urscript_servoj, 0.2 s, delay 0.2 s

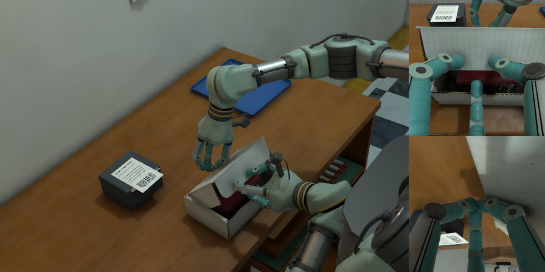R joints 76 13 -83 69 103 -84 -53, 608 4 83, 12 28 -95, -67 73 13, 0, tips 0 -9 145, 4 4 145, -9 3 146. L joints 25 15 -71 127 0 -115 -139, 469 25 118, 94 -1 -33, 15 -87 47, 37, tips 0 25 146, 23 -14 146, -23 -14 146. Torso joints 410. Base. Camera -29 674 963, 53 -55 -65, -77 -63 -9
servoj([1.3179, 0.2323, -1.4490, 1.2010, 1.8050, -1.4664, -0.9290]) # right
rq_move(255) # right
set_thumb([0.000, -0.009, 0.145]) # right
set_index([0.004, 0.004, 0.145]) # right
set_middle([-0.009, 0.003, 0.146]) # right
servoj([0.4422, 0.2622, -1.2352, 2.2085, 0.0024, -2.0052, -2.4305]) # left
rq_move(189) # left
set_thumb([0.000, 0.025, 0.146]) # left
set_index([0.023, -0.014, 0.146]) # left
set_middle([-0.023, -0.014, 0.146]) # left
set_torso([0.410])
set_base([0.000, 0.000, 0.0000])

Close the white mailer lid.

servoj([1.2687, 0.3452, -1.4999, 1.5627, 1.3443, -1.3233, -0.6801]) # right
set_thumb([0.000, -0.006, 0.144]) # right
set_index([0.001, 0.003, 0.144]) # right
set_middle([-0.006, 0.001, 0.144]) # right
servoj([0.3435, 0.1627, -1.0418, 2.2281, 0.2350, -2.1143, -2.4343]) # left
set_middle([-0.023, -0.014, 0.147]) # left
set_base([0.000, 0.000, -0.0001])
